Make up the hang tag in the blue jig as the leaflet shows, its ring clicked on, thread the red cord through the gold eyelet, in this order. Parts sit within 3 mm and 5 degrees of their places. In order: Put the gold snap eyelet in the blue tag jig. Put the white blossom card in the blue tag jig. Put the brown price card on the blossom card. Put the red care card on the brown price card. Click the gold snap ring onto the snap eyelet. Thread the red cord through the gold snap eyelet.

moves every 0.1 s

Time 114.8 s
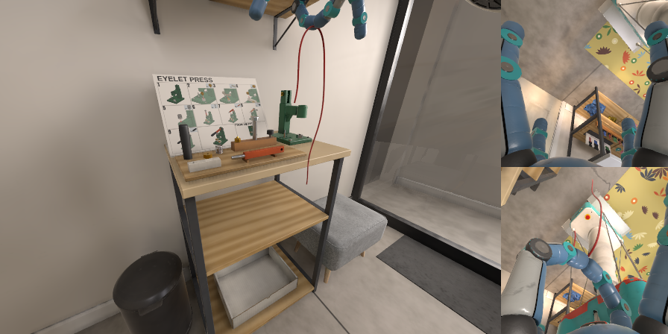C522 R519481322499600502542502409000t500496611i586500616m500505611r413500616e587462326 L408481253498600501591501542126t500573623i573500623m500427623r427500623e361461216 E475523

L489509520 B471507599
R502504507 B472503594
B472506588
B475510582
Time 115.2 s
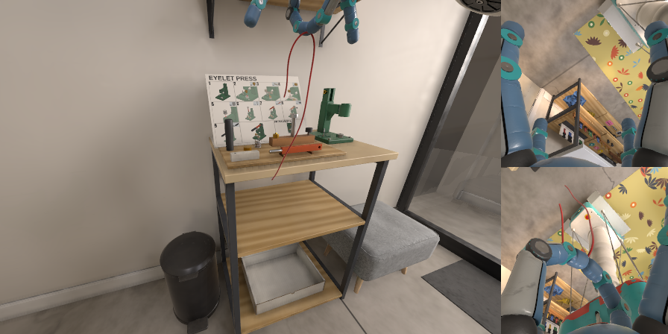C523 R519482323500600500542500409000t500496611i586500616m500505611r413500616e583463326 L407481255499600500591501542126t500573623i573500623m500427623r427500623e361461214 E475523

B479510578
L500502503 B483509570
R504500498 B488511556
R502500498 B493513540
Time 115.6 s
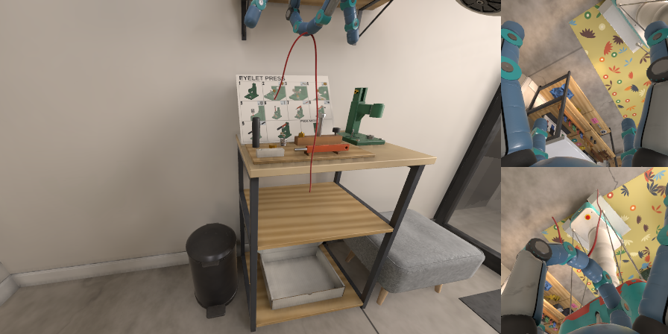C523 R519482323500600500542500409000t500496611i586500616m500505611r413500616e583463325 L407481255499600500591501542126t500573623i573500623m500427623r427500623e362461212 E475523

R500502501 L499502502
B502514518
B503515514
R502500498 L501500499 B502516513
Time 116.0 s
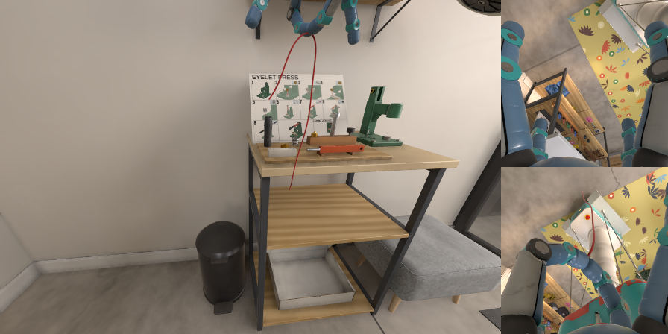C523 R519483323500600500542500409000t500496611i586500616m500505611r413500616e583462324 L407482255499600499591501542126t500573623i573500623m500427623r427500623e362461210 E475523

B503516518
R501500498 L500501498 B504516525
R498501500 B504517525
B504518528
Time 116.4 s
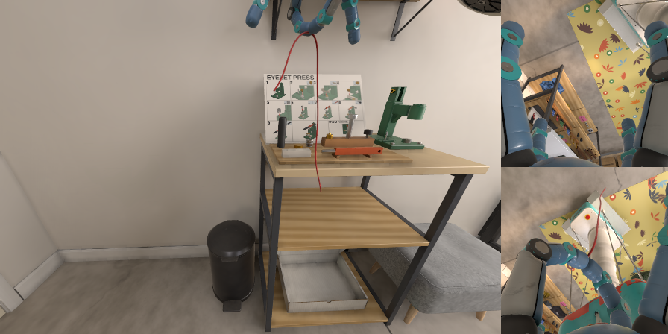C523 R519483323500600500542500409000t500496611i586500616m500505611r413500616e584462323 L407482255499600499591501542126t500573623i573500623m500427623r427500623e362461211 E475523

B504519534
B503520536
B503521540
B504522547
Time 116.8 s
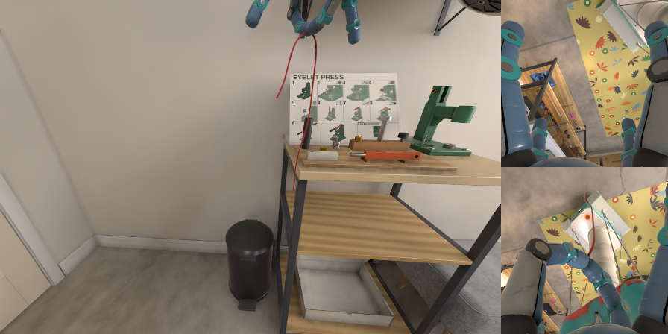C523 R519482323500600500542500409000t500496611i586500616m500505611r413500616e585462323 L407482255499600500591501542126t500573623i573500623m500427623r427500623e362461212 E475523

B504524550
R499501500 B503525548
L501500499 B503527552
B503529558
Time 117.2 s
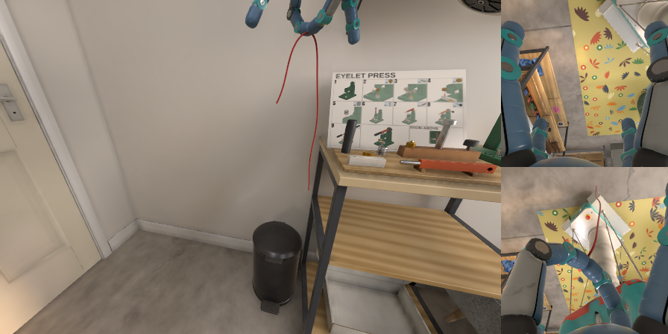C523 R519482323500600500542500409000t500496611i586500616m500505611r413500616e585463322 L407481255499600500591501542126t500573623i573500623m500427623r427500623e362461213 E475523

B503531560
R499501500 B503532561
B503535562
B502537561
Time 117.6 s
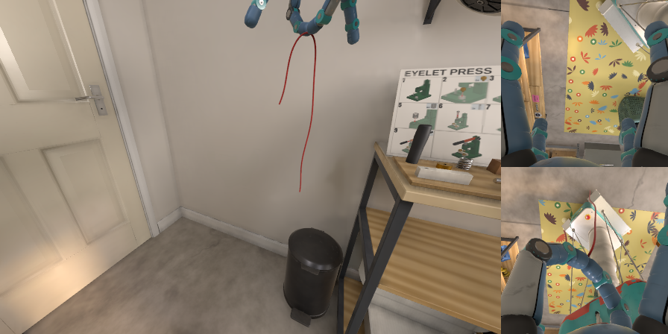C523 R519482323500600500542500409000t500496611i586500616m500505611r413500616e586462322 L407482255499600500591501542126t500573623i573500623m500427623r427500623e362461213 E475523

B502539561
B502542562
B503545563
L499500493 B505547566
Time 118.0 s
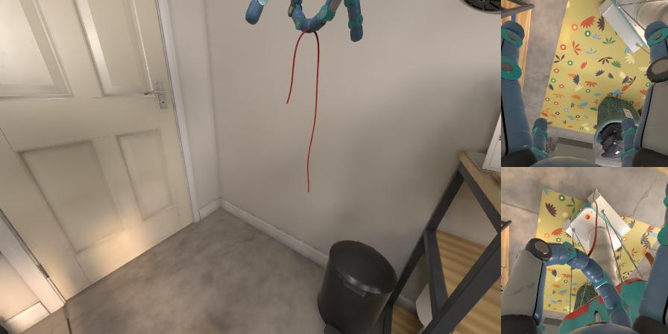C524 R519483321500600498542498409000t500496611i586500616m500505611r413500616e586461315 L408481253499600498591502542126t500573623i573500623m500427623r427500623e362460205 E475523

B506550570
B500549578
R501496488 B494548604
L501500495 B494548623
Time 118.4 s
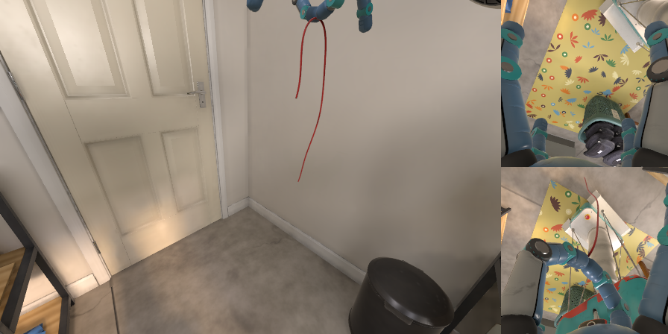C524 R519482318500600500542501409000t500496611i586500616m500505611r413500616e587460316 L407480250498600500591502542126t500573623i573500623m500427623r427500623e361459204 E475523

R493502500 L495503500 B495546623
R496501499 B493544617
B501550612
L496498496501499500500 B514560602
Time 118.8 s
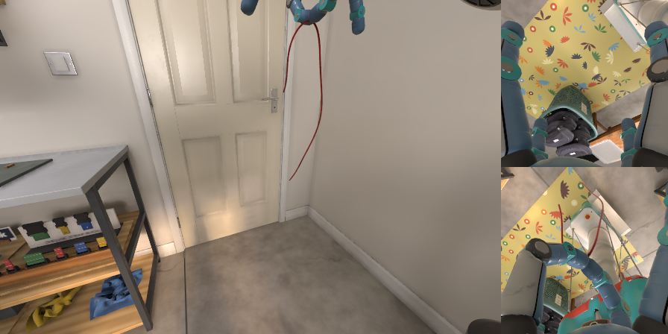C521 R517480320497600504542505409000t500496611i586500616m500505612r413500616e579462327 L406478251496600504591502542126t500573623i573500623m500427623r427500623e355461214 E475523

B510559563
R488517536 L488514538 B504554568
B506551577
B504554563
